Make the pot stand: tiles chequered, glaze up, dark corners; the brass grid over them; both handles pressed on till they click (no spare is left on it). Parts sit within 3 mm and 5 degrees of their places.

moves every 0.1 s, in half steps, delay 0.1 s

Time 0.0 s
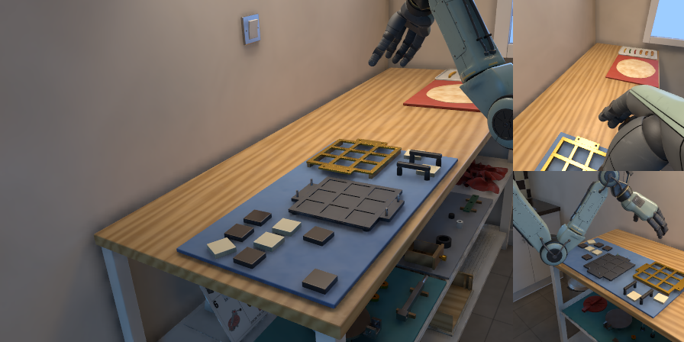C523 R572561555450584522554510584115t519487648i527625649m505626650r484626645e614576463

hold
Rm500498500
Ri497500500m500477498r500488501
Ri495500500m501448482r500451492
Ri494500499m502437455r502431465
Ri495500499m502457451r503444438
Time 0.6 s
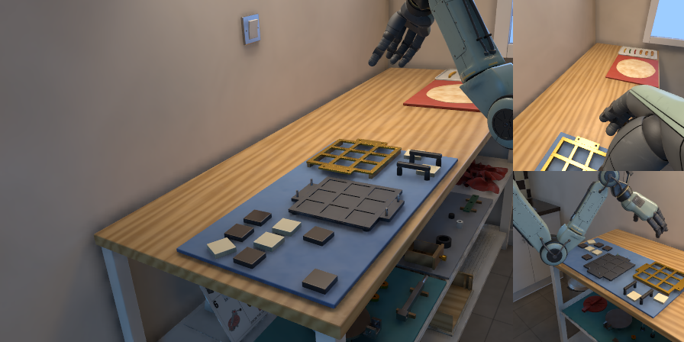C523 R572561555450584522554510584104t519487648i524625649m505596645r484604646e614576463

Rm502483467r504476447
Rm501496487
Rm500498492r500499493
Ri500501500m500499494r500500498
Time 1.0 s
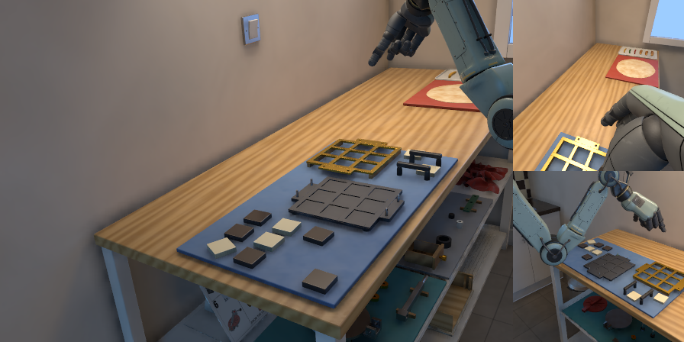C523 R572561555450584522554510584080t520487647i520620650m508553595r487549582e614576463

R494514493500496500500t500503501i500498500r500500499
R488536482502490498500t500507501i500494500
R477548466502482498500t500510501i500491500
R465548448503472495500t500510500i500491500
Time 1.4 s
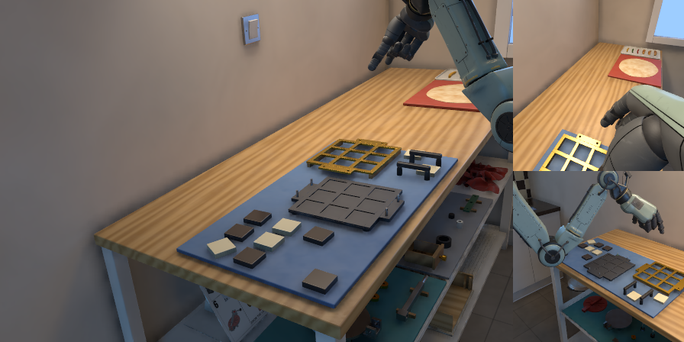C523 R570566552450584520550509586072t520493649i520615650m508552589r487549580e616579457

R459542437505468493500t500510500i500491500
R456536435503466495500t500510500i500490500
R457530437503464495500t500510500i500490500
R457528437503464495500t500511500i500491500
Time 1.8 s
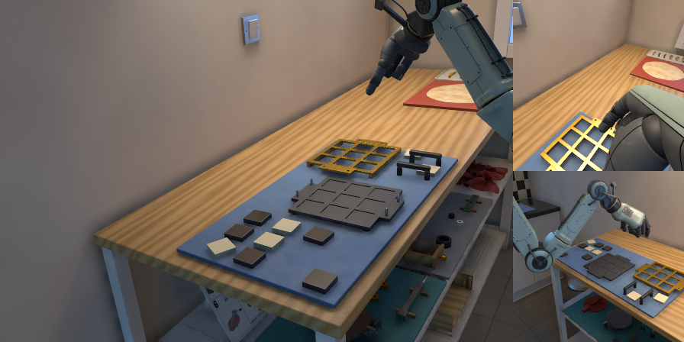C523 R562574540450586512530505595055t520504649i520604650m508552589r487549580e619582448

R457526437503466495500t500510500i500496500
R456526435503466495500t499500500
R454526436503466493500t500514499i501483498m500500498r500500498
R455526438503466493500t500501500i500499500m500501500r499500500
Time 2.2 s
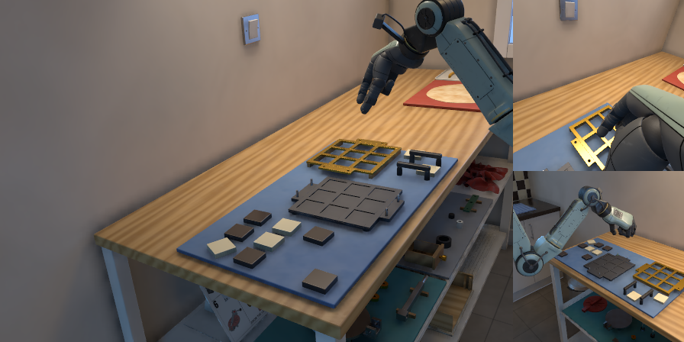C523 R553580525453588501504501600040t520515649i520596650m508552589r487549580e622585439

R455526438503464495500t500502500i500501500
R457528437501464496500t500497500i499508500r500500501
R456528435501466496500t500499500m500500501
R456530435503466495500
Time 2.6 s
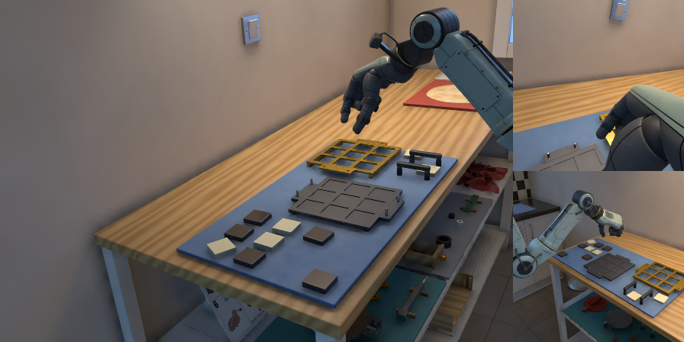C523 R543586510458590491478499597035t519518649i520593650m508553589r486548580e625586434

R455534438503466495500
R455536438503466493500
R454540436503464493500
R454546436501464496500
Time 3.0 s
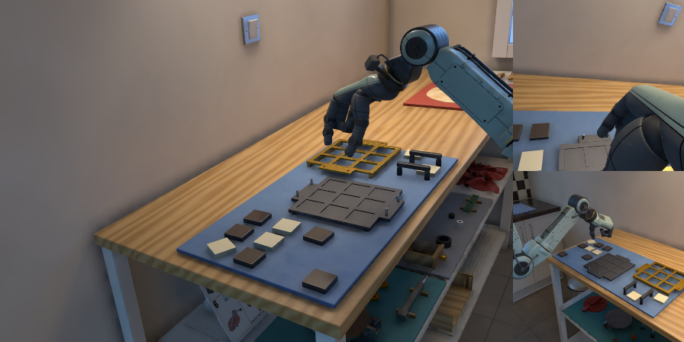C523 R534594496466593484453498588037t519518649i519595650m508553590r487549580e626586430

R457554437501466496500
R457562439503468495500
R462572446504472497500
R471580459502478498500
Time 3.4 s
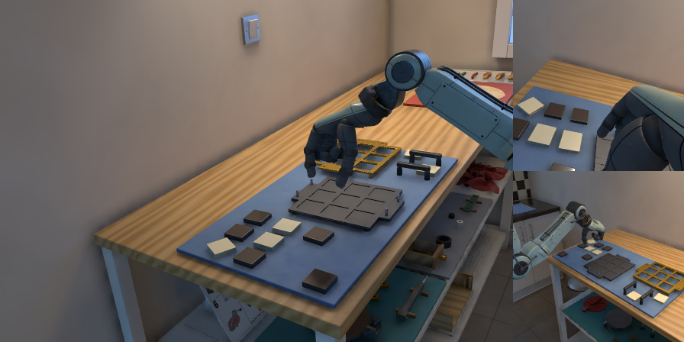C523 R524606481476595478431499573037t519518649i519595650m508553590r487549580e626587428

R480574473500486498500
R491558487500494500500
R499536496
R500514500
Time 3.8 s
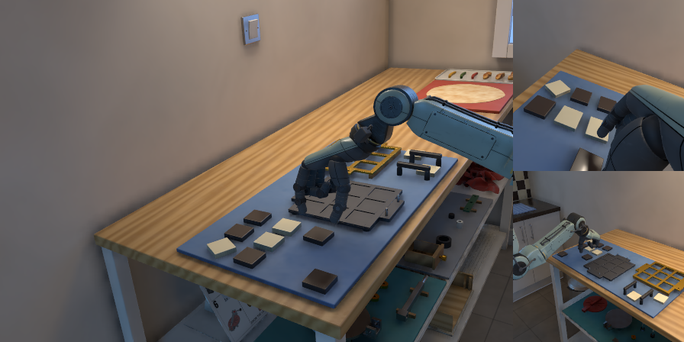C523 R520621474480595476423500564037t519518649i519595650m508553590r487549580e628587426

R500502500500500500500
hold
hold
R500510502
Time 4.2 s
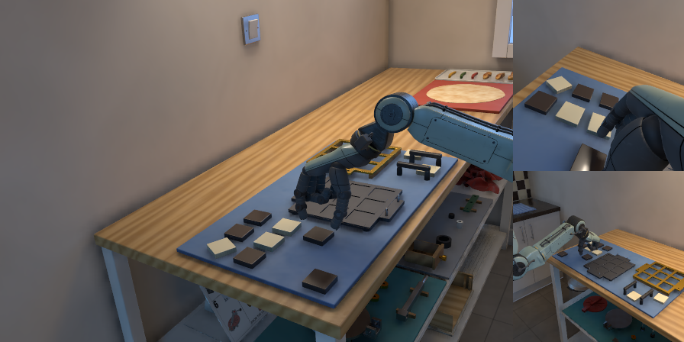C523 R520623474480595476423500564037t519518649i519595650m508553590r487549580e628587426

R500524502
R500532500
R500532500
R500526500
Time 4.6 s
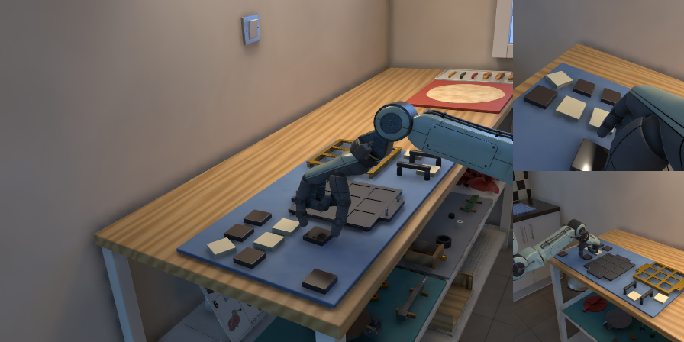C523 R520628474480595476423500564037t519518649i519595650m508553590r487549580e629587426

R500518500
R500510500
hold
hold
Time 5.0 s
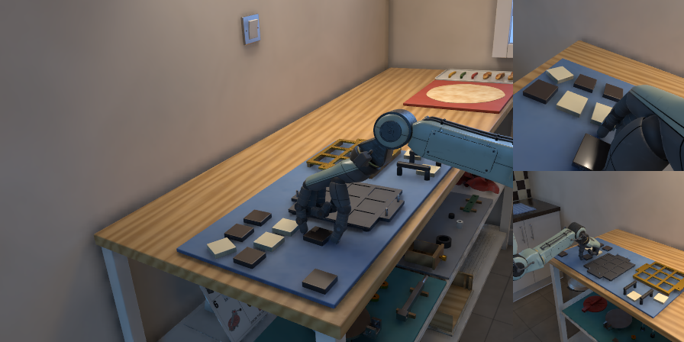C523 R520632474480595476423500564037t520518649i519595650m508553590r487549580e629587426

Rt500503500i500498500
Rt500506500i500495500
Rt500510500i500492500
R500504500t499506500
Rt500504499i501497500m500500499r500500499
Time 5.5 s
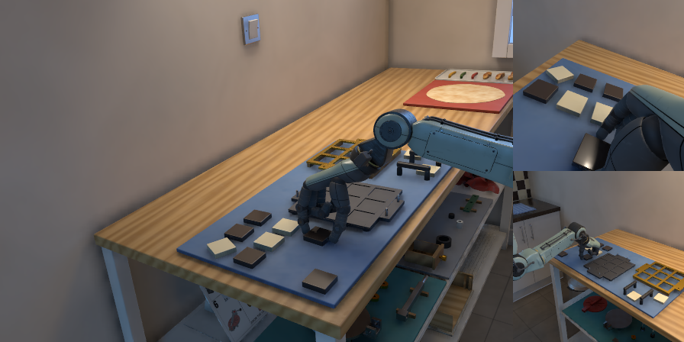C523 R520631474480595476423500564028t520523649i519589650m508553590r487549580e629587426

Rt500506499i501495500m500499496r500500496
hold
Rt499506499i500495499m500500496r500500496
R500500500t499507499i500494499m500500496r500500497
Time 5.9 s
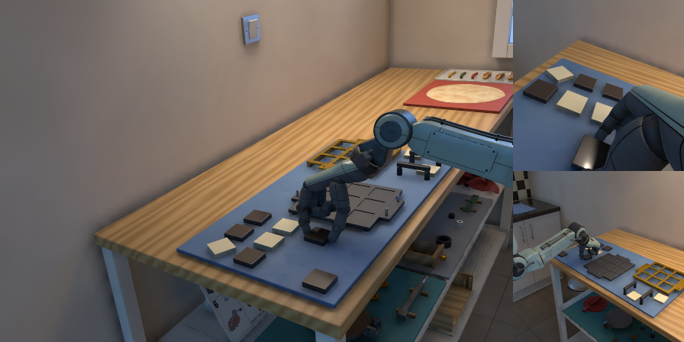C523 R520632474480595476423500564027t521524649i520587650m508552586r487549576e629587426

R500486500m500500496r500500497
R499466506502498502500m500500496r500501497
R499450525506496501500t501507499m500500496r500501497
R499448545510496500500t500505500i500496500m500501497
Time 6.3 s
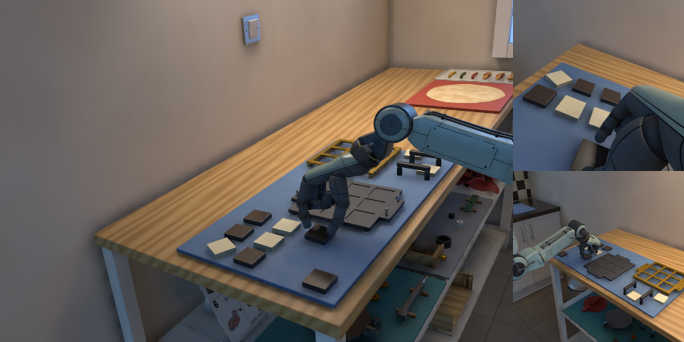C523 R520627476480595477422499563020t520528648i520583649m508552581r487549572e629587426

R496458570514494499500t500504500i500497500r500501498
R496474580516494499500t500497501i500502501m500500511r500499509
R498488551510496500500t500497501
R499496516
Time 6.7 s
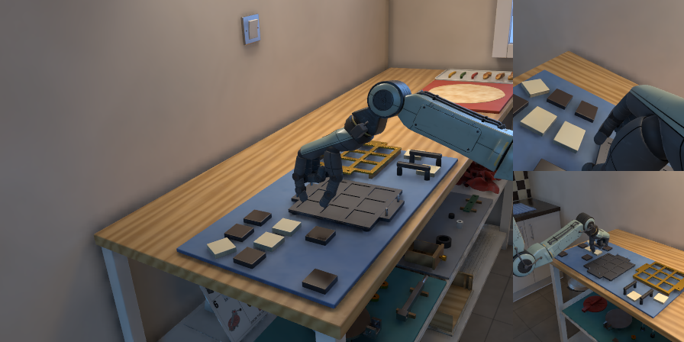C523 R519619491481597486420493560018t520530648i520582650m508552585r487549576e623586431

hold
hold
R502500479496500499500t500498500i500502500
R503502456490498500500t500495500i499505500
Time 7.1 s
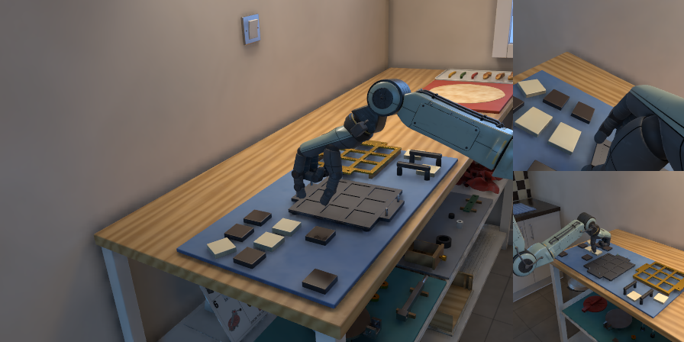C523 R519619491481597487420492559020t520529649i520584650m508552590r487549580e622586432

R506508440488498500500t500492500i499508500
R507514433487498498500t500491500i500509500
R505518446489498498500i500506500
R503520467492498500500
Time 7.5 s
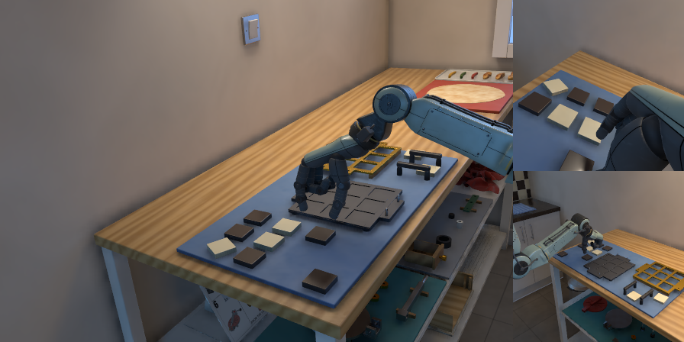C523 R520621477482596478419498558034t520520649i520593650m508552590r487549580e626587428

R502514487
hold
hold
hold
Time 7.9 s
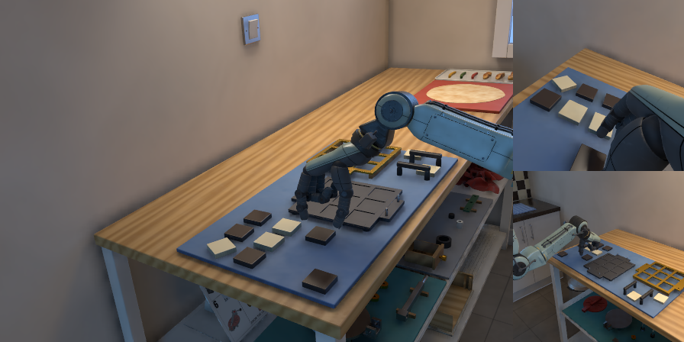C523 R521623475482595475419500558036t519518649i520595650m508552590r487549580e628587427

R500514500
R500530500
R500536500
R500530500
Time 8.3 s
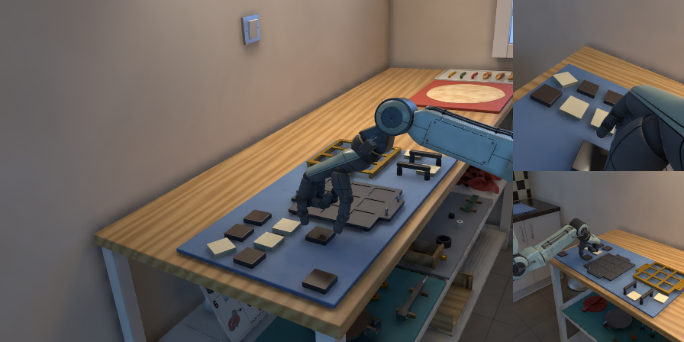C523 R521627474482595475418500558036t520518649i520595650m508552590r487549580e628587427

R500522500
R500516500
hold
R500504500
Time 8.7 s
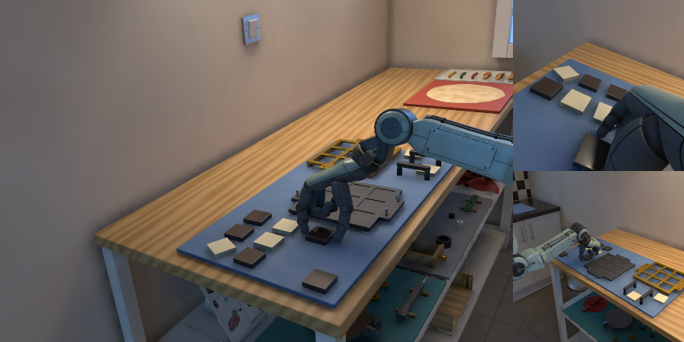C523 R521632474482595475418500558037t520518649i520595650m508552590r487549580e629587426

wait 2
Rt500504500i500498500
Rt500507500i500494500
Ri500491500
Ri500494500
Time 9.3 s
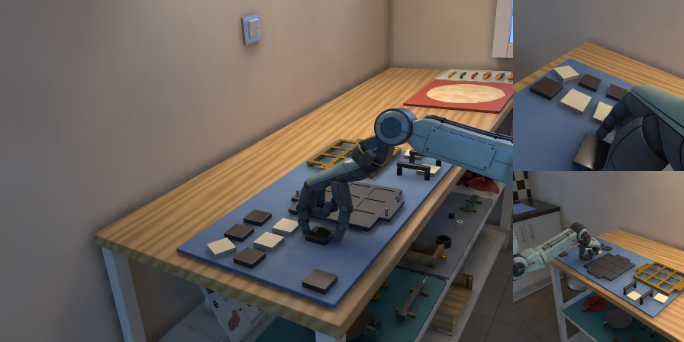C523 R521632474482595475418500558032t520521649i520591650m508552590r487549580e629587426

Rt499504500i500494500
Rt499504500
Rt499501499i500497499
Rt499505499i500494499m500500499r500500499
Rt500507499i501492499m500499496r500500496
Ri501493499
R500500500t500508499i501493499m500500496r500500496
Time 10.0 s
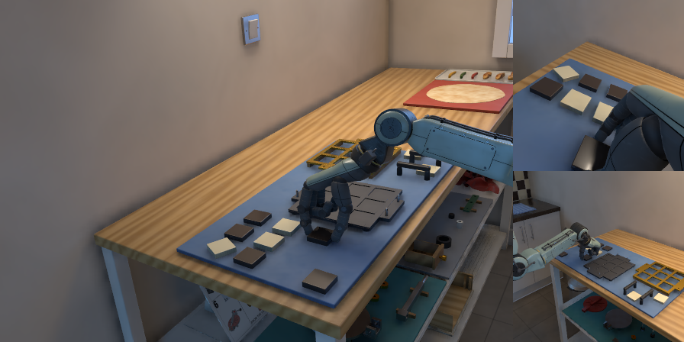C523 R521632474482595475419500558028t520522649i520585650m508552588r487549578e629587426

R500486500m500500496r500500497
R499470504m500500496r500500497
R498454521504500501500t500508499m500500496r500501497
R499446543510498500500
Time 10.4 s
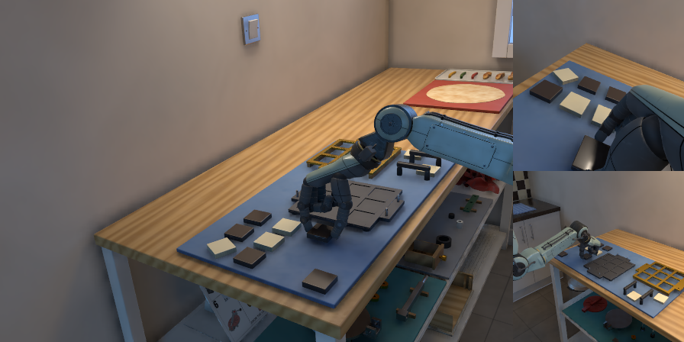C523 R520629475482595475419500558027t520522649i520585650m508552583r487549573e628587427

R496456568515498501500m500501497r500501498
R493470585518498500500
R494486591518500500500m500501498r500501498
R493496587518500500500
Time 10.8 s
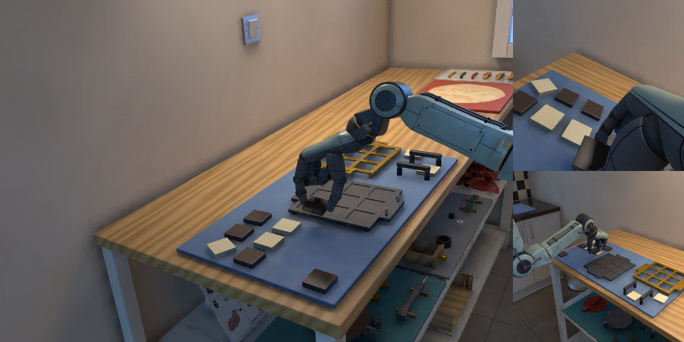C523 R520619489482597485418493557027t520522649i520585650m508553579r487550570e623586432

R496506568515500501500
R499512543511500502500
R500510520506500501500
hold
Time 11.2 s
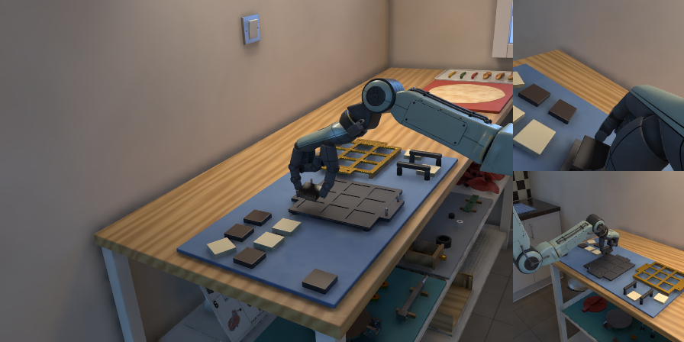C523 R518620505481598495418487555028t520522649i520585650m508553578r487551569e619585437

hold
hold
hold
R498510500
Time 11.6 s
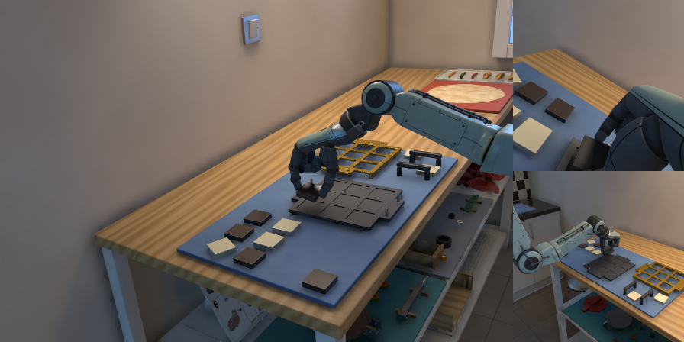C523 R518621505481598496418486555028t520522649i520585650m508553578r487551569e619585437

R496522501502502500500
R496524501
R498520500
R500514500t502508499
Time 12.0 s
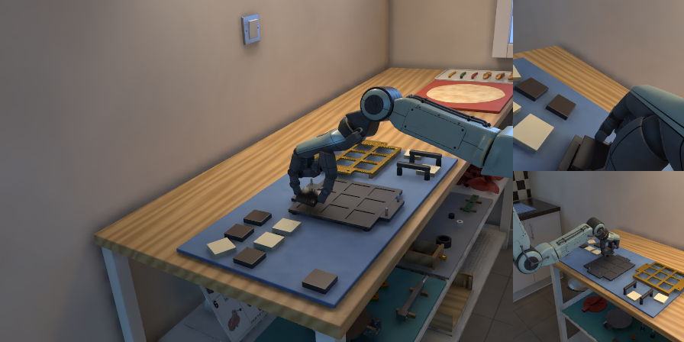C523 R518624506481598497418486556028t520522649i520585650m508553578r487551569e619585437

R502510500
hold
R500502500
R500500498
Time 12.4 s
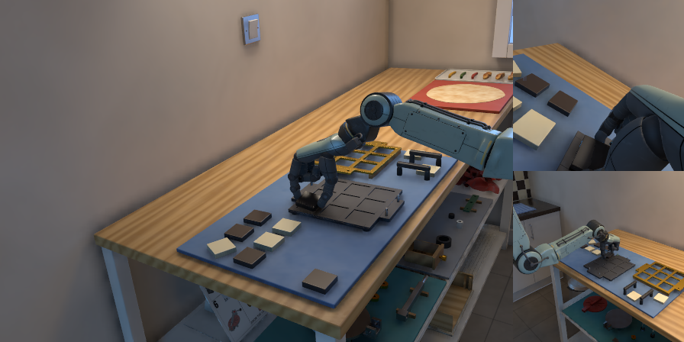C523 R518627506481598497418486556028t521522649i520585650m508553578r487551569e619585437

R501500494
R503500493
R503500493
hold
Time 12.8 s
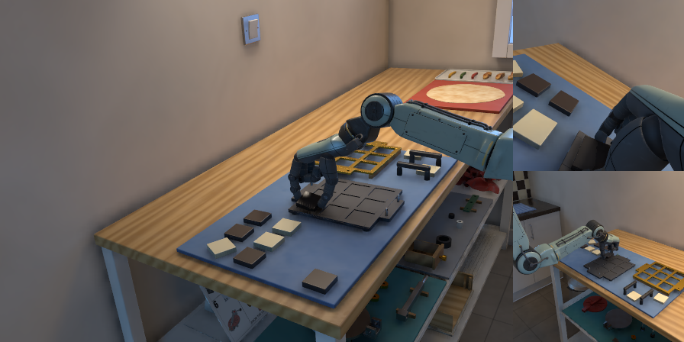C523 R518627505481598497418486556027t520523649i520585650m508553578r487551569e619585436

hold
hold
R498504502487502497500t500503500i500496500
R499506504479502496500t501500500i500499500
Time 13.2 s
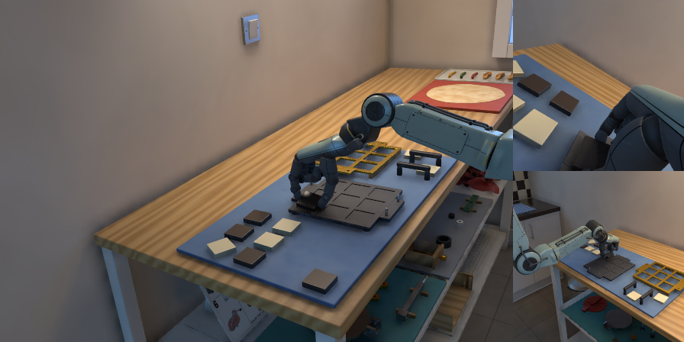C523 R518627505481598497418486556027t520523649i520586650m508553578r487551569e620585436

R499504504485502497500t500499500i501500500
R500500500t500499500i500500499
R500484498t500499500i500501500
R496470493t500496500i500506500m500499504r500499504
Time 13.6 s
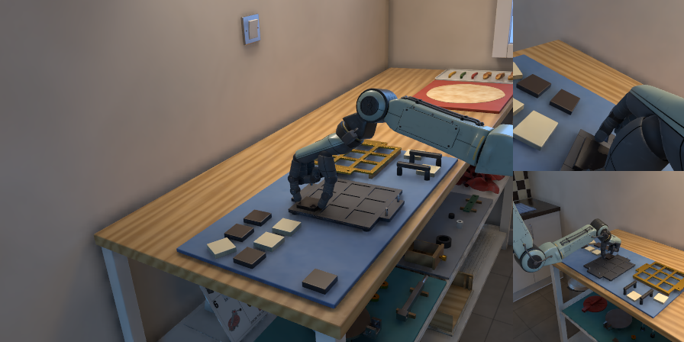C523 R518627505483598487419494558028t520523649i520586650m508553578r487551569e617584439

R478470474494498501500t500497500i500505500m500500507r500499506
R460480453488496502500t500499500i500502499m500500507r500499507
R447490439486496503500t500502500m500500507r500499506
R446500434486496501500r500499504
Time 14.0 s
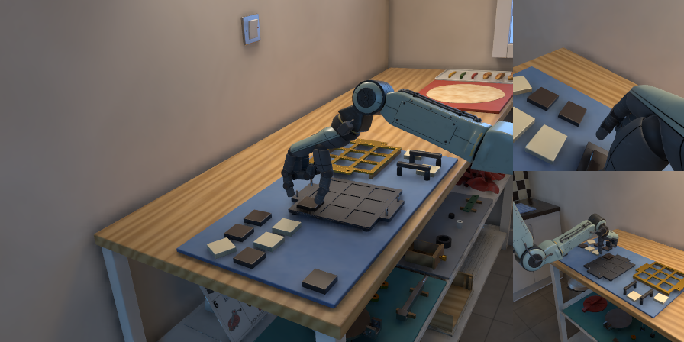C523 R513622499482597483418495557033t520520649i520591650m508553584r487549575e615584439

R456508446488498500500m500500503
R472510465490498502500r500500501
R487508484t499500500
hold
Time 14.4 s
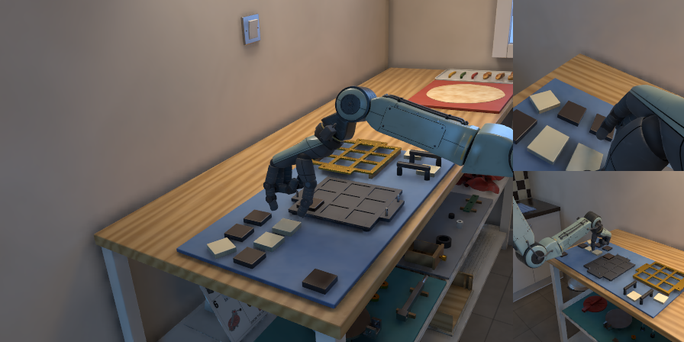C523 R504623487483595474417500556031t520522649i520591650m508553589r487549579e611583439

R500500500
hold
R500502500t500498500i500502500
R500516502t500496500i500504500
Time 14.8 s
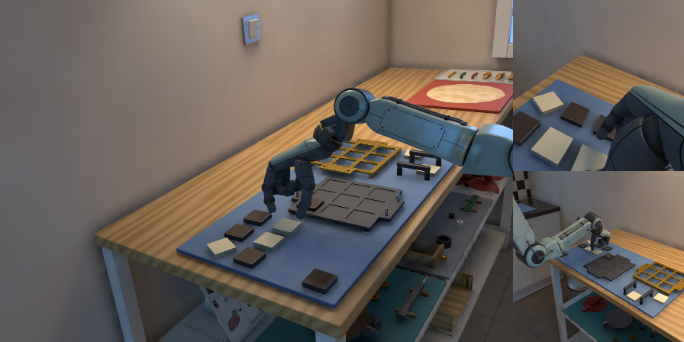C523 R503623486482595474417500555031t519522649i520591650m508553589r487549579e611583439

R500530502
R500532500
R500528500
R500522500
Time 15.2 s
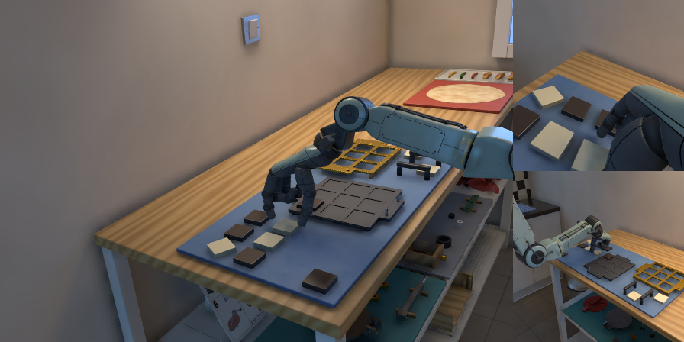C523 R503628486482595473417500555036t519518649i520594650m508553589r487549579e611583439

R500518500
hold
hold
hold
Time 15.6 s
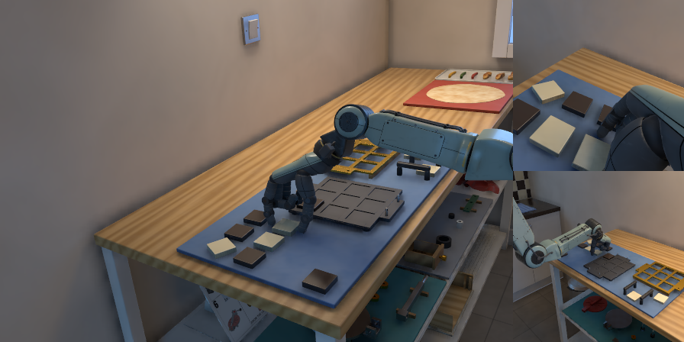C523 R503632487482595474417500555037t520518649i520594650m508553589r487549579e611583439

Rt500503500i500499500
Rt500506500i500495500
Rt500510500i500492500
Rt499510500i500490500
Rt499503500i500498500
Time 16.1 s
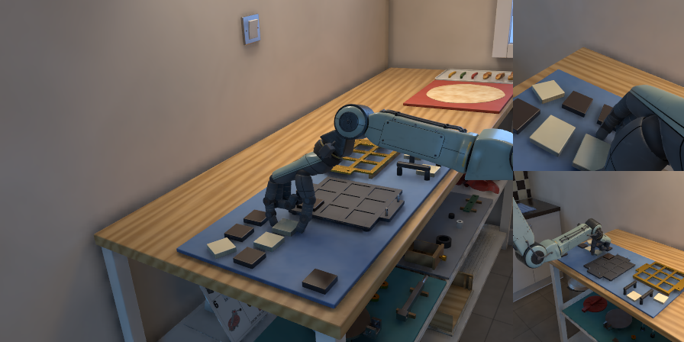C523 R503632486482595474417500555028t520523649i520588650m508553589r487549579e611583439

Rt500505499i501496499m500500496r500500496
hold
R500504500500500502500t500507499i501495500m500500496
R500502500i500495500m500500496r500500497
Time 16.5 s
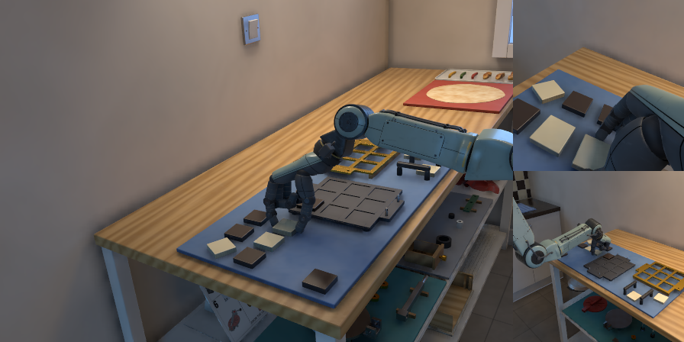C523 R503632487482595473417500555027t521524649i520587650m508553585r487549576e611583439

R500488498m500500496r500500497
R504472499t499507499m500500496r500500497
R518454507504500501500t500507499i501494499m500500496r500501497
R537448513508500500500
